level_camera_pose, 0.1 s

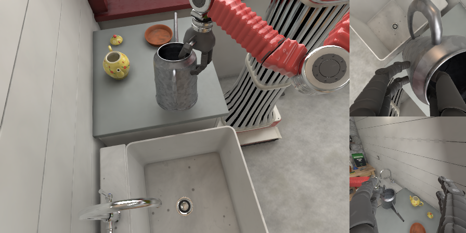R 35 152 857, -61 24 -75, -79 -7 61, 126, tips 18 -74 147, 18 74 147, -18 74 147, -18 -74 147. L 48 568 456, -10 97 -22, -85 4 53, 0, tips 18 13 144, 18 -1 144, -18 0 144, -18 12 143. Camera 1713, -3 90 44, 100 4 0
R509538464439524425421493561126t500500500i500500500m500500500r500500500 L512642364490597478415504553000t500500500i500500500m500500500r500500500

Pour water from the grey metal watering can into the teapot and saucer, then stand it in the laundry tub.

R509538465439524425421493561126 L511641367492596473408503538000t501479489i500537468m500534472r500465477
